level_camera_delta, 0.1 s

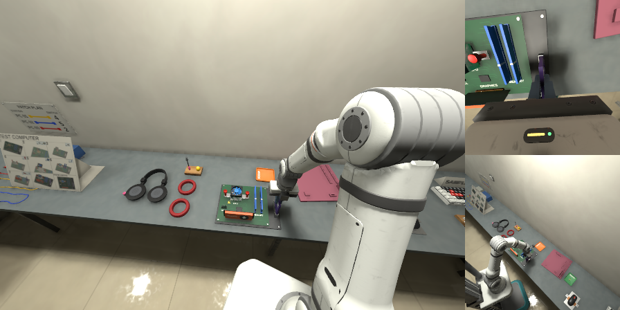R 212 640 379, 0 100 1, 100 0 -10, 6. Head 24 43. Camera 734, 0 68 73, 100 0 0

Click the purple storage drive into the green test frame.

R500497500500500500515
